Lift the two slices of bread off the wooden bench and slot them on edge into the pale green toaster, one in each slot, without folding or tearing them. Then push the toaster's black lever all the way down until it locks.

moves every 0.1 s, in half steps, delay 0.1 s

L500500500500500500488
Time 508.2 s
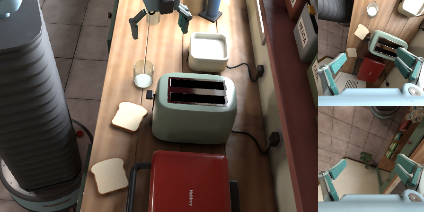C554 R365698327500600500595500530120e348659382 L508663430500600500595500530120e488598487

L497500499497504492500
L494500494496510482476
L487530487491522480500
L480576479485536486482
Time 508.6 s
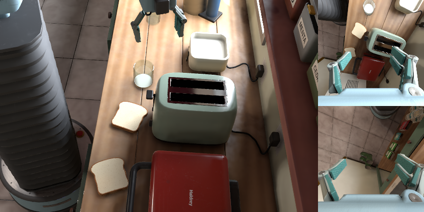C554 R365698327500600500595500530120e348659382 L507664429509600498597492524094e488598488

L469602472482542496500
L461608467478544503487
L452602464475540507500
L440596461474538509490
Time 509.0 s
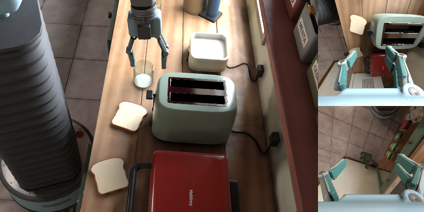C554 R365698327500600500595500530120e348659382 L500686423508598480599491494072e496614493

L432588462471536508500e514638523
L423580461467532509491
L416570459463528509500
L417560461462524507489
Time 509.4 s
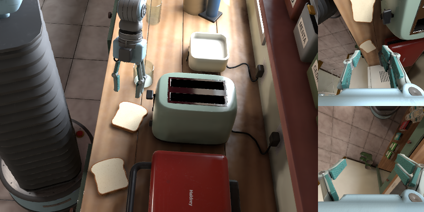C554 R365698327500600500595500530120e348659382 L485705414494591458595492471056e500642497

L419550462460518505500
L419540462457514504487
L425530466458508500500
L435522471458500495488
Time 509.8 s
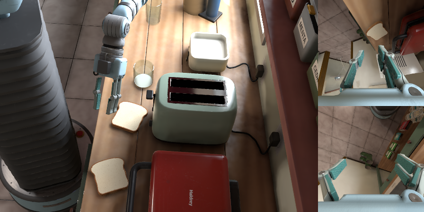C554 R365698327500600500595500530120e348659382 L467715406485573434591484462035e491671502

L450516479461492492500
L464514489466486488500
L480516498475482481500
L496518508481478477500
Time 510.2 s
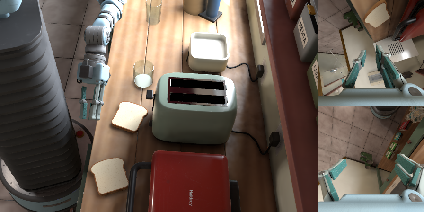C554 R365698327500600500595500530120e348659382 L458718402495553416591468475026e469694509

L508522516489476474500
L515528526497474472500
L523536536506474468500
L528542543514474466500
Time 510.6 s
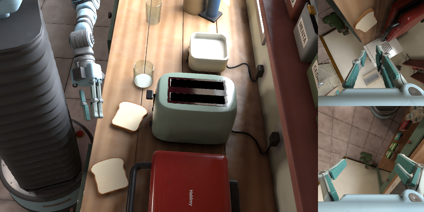C554 R365698327500600500595500530120e348659382 L460723406521546414585448493026e444703515

L532548550519476462500
L536552555524480460500
L544556561532484457500
L551556563536488458500
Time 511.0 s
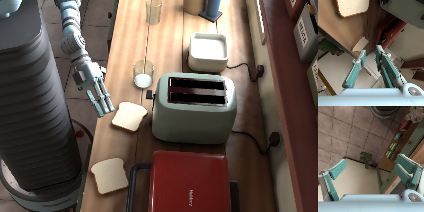C554 R364698327500600500595500530120e348659382 L467733417547548426567426495026e428704518

L561556560536494456500
L569552554534498457500
L563546542528498465500
L547540526519500476500
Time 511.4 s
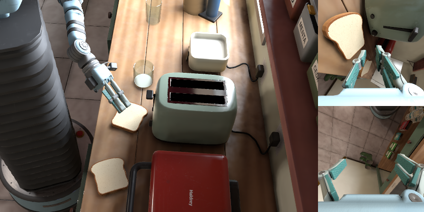C554 R365698327500600500595500530120e348659382 L481744429564546439541412477026e430702521

L528528514510500486500
hold
hold
L501504502
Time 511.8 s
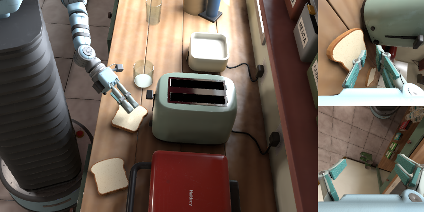C554 R365698327500600500595500530120e348659382 L486749431568544441533410471026e433702520

L501524502
L498540501500502500500
L487530500500506500500
L472512499503512501500
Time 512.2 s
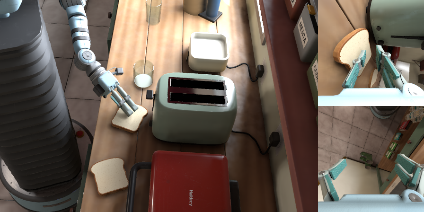C554 R365698327500600500595500530120e348659382 L485754431567544440533410471026e432703518

L452502495503520501500
L436500492500528500500
L427500491498532501500
L427500489499530503500
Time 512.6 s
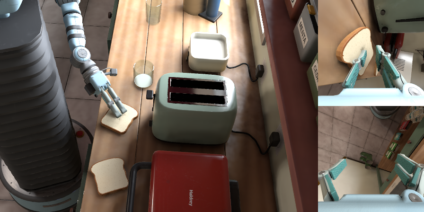C554 R365698327500600500595500530120e348659382 L474755430557544431527410465026e427702521

L434500491501528502500
L447500493500524500500
L471500495498516501500
hold
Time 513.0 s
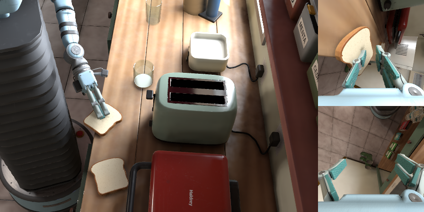C554 R365698327500600500595500530120e348659382 L461755428544544422521410461026e421700523

L500502500501502502500
hold
hold
L491484510499500504500
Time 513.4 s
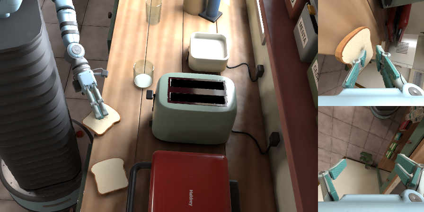C554 R365698327500600500595500530120e348659382 L461755428542544421521410461026e422700524

L478470522501500508503
L462474543501498515500
L451486555501496521517
L461514545500496525500
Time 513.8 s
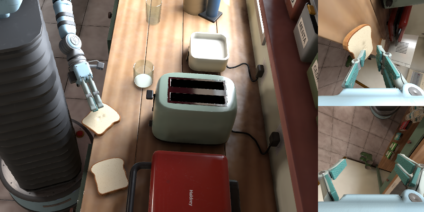C554 R365698327500600500595500530120e348659382 L455751435539549422529413460031e418695530

L479538526500496523517
L504546499500498519500
L522540478501498515506
L531526468501498510500
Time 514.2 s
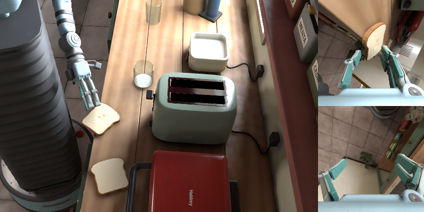C554 R364698327500600500595500530120e348659382 L452758438533554423543419461056e418693532

L528510469
L512494485
L497482503501500502475
L494478506
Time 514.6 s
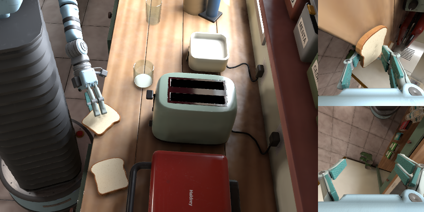C554 R365698327500600500595500530120e348659382 L456759433532556424546420461057e424697527

L497480503500500500460
L499486498500500500462
L501492497
hold
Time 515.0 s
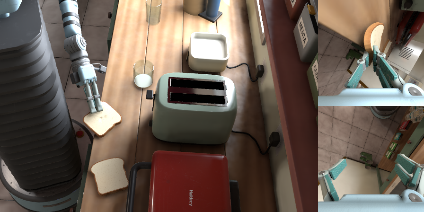C554 R365698327500600500595500530120e348659382 L455755434531556424547421461007e424695530

L502500499499500498500
hold
hold
L514486485499494503500
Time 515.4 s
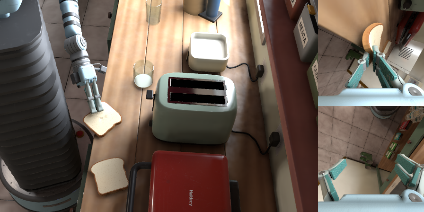C554 R365698327500600500595500530120e348659382 L456755434532556423546420461007e424695530

L529470469498486507500
L545450451496478514500
L553434439494472519500
L551420434494470525500
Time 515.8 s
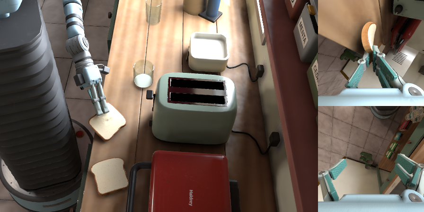C554 R365698327500600500595500530120e348659382 L463747426536557426557424469007e429698526

L545412434493472530500
L536410439495474534500
L532406445495476535500
L534406459501478534500
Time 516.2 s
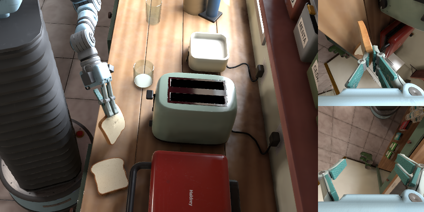C554 R365698327500600500595500530120e348659382 L472729412536563432578439485007e446704513

L543404471505476532500
L559410486508470525500
L575416502513462519500
L585418513512456515500
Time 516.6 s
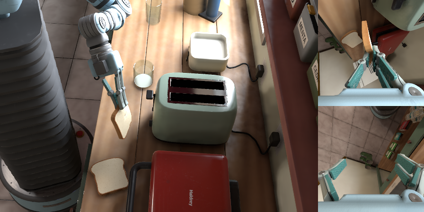C554 R365698327500600500595500530120e348659382 L483709407534574442591458501007e473696494

L587424521506454513500
L588428527504450511500
L582434531499448511500
L579436532495448510500
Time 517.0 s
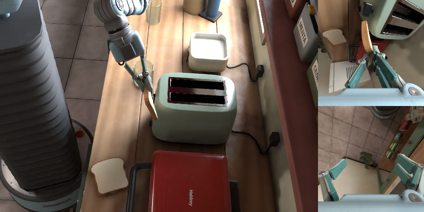C554 R365698327500600500595500530120e348659382 L501692412543581460589468531007e492676486

L574442532493448511500
L568450532491450511500
L561458530489452512500
L559466531489450512500
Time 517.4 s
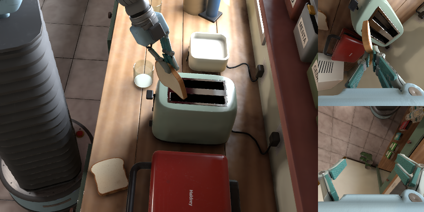C554 R365698327500600500595500530120e348659382 L517681419548584473574479564007e498661487

L557474529489450512500
L554486528487452513500
L554500528488452515500
L552520529493450515500
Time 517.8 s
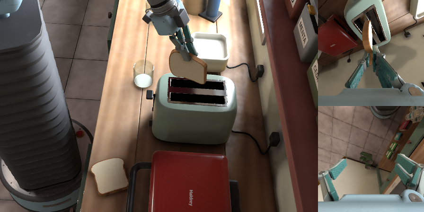C554 R365698327500600500595500530120e348659382 L529676425546587483547492588007e499656487

L546538529494452515500
L533546523499462511500
L520544516503474508500
L510528509501486504500
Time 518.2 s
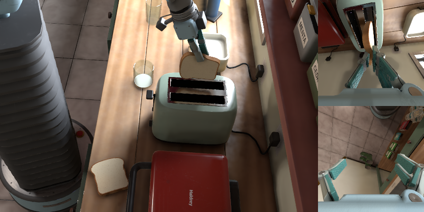C554 R365698327500600500595500530120e348659382 L538684431539592494517499598007e499658485

hold
hold
hold
hold
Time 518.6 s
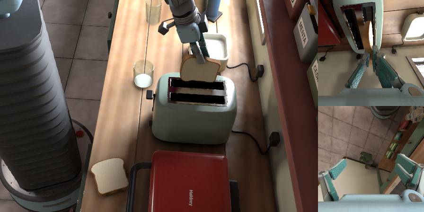C554 R365698327500600500595500530120e348659382 L539686432538592496514499599007e499659485

hold
hold
L500512500500506500500
L500526500500512500500
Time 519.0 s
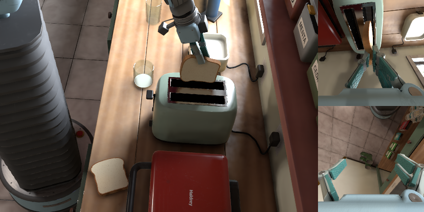C554 R365698327500600500595500530120e348659382 L539686432538592496514499599007e499659485

L498536501
L498542501
L500546500
L500548500
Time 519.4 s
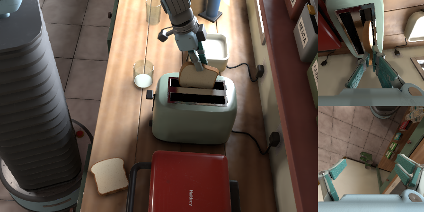C554 R365698327500600500595500530120e348659382 L539695432538592494519499598007e498658489

L499550498
L499550498
L499542498
L497530499500502500500
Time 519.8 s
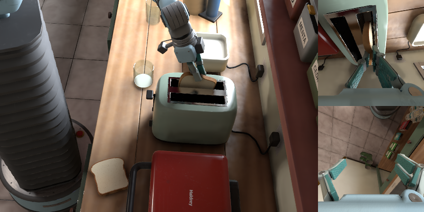C554 R365698327500600500595500530120e348659382 L539707431538592494519499598007e497663490

L498514501
L498504501500500500500
hold
hold
L500500500500500500519
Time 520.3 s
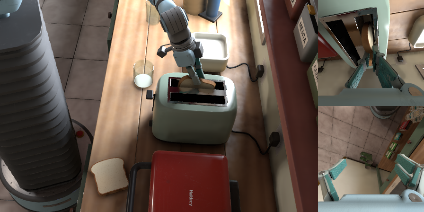C554 R365698327500600500595500530120e348659382 L539709431538592494519498598007e496665490

hold
hold
hold
hold
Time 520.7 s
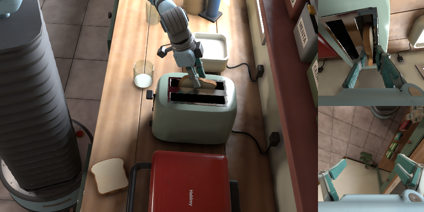C554 R365698327500600500595500530120e348659382 L539710431538592494519498598026e496665490

hold
hold
hold
hold
L497472499500500500504
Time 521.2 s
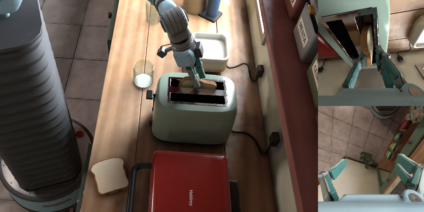C554 R365698327500600500595500530120e348659382 L539710431538592494519498598026e496665490

L495448498499502498500
L490452489500506494500
L483466476500514487500
L479488457500528481500
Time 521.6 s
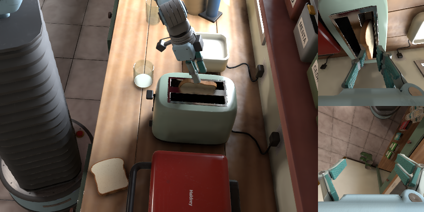C554 R365698327500600500595500530120e348659382 L538702430540592493521498598030e497662490

L475504441502540474500
L469512428502542470500
L463516424504542469500
L453518419506542468500
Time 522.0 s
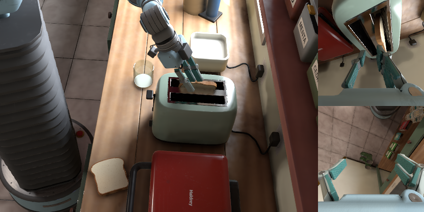C554 R365698327500600500595500530120e348659382 L533701418552583482545491589030e493673484

L444518418508540468500
L433520421512536466500
L425524429517530469497
L417530436524528473500
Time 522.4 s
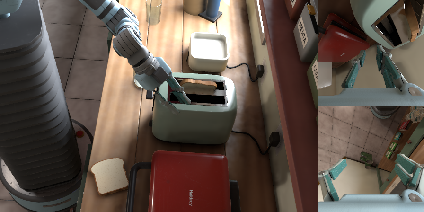C554 R365698327500600500595500530120e348659382 L521705401564571470565472571030e477694470

L408538441532528476500
L407546450535528484500
L406554454538528487500
L412564458539530491500
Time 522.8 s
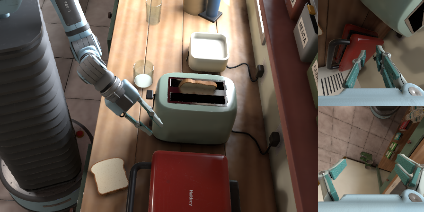C554 R365698327500600500595500530120e348659382 L502713388569567472570447547027e448705454

L417570461539534495500
L424578465535536498500
L434586468534538499500
L448590471532540500500
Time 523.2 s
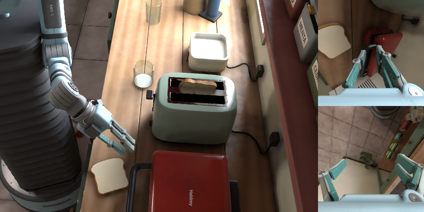C554 R364698327500600500595500530120e348659382 L483729379567571476574434510027e428705448

L464588476528540503500
L483568482522534503500
L499540490515524499500
L503518497506514500500
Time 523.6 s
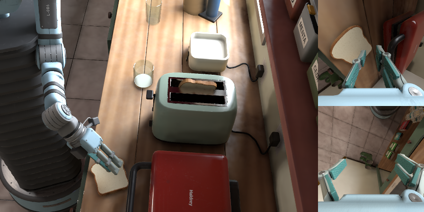C554 R365698327500600500595500530120e348659382 L475746373560576474571435475027e426705446

L503506501
hold
hold
L502524499500498500500
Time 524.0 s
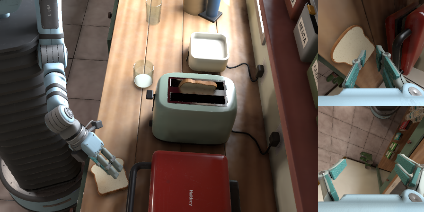C554 R365698327500600500595500530120e348659382 L475749372559576473569435468027e427705446

L501546502500500500500
R500500500 L497534516500508500500
L491512537501516502500
L486504558500526500500
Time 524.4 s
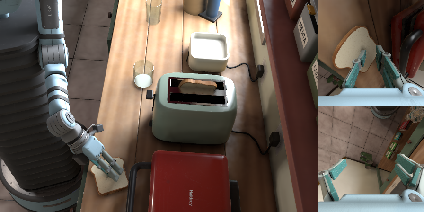C554 R365698327500600500595500530120e348659382 L475755373558576472569435467026e427706448

L482502576500534500500
L480502585500538500500
L480502583500538500500
L480504583500538500500
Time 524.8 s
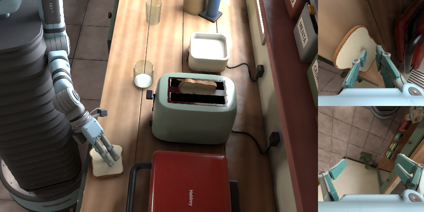C554 R364698327500600500595500530120e348659382 L471755388550576459559436452026e424712469

L481504580502538499500
L481502580502540499500
L479502581500538500500
L481502574500534500500
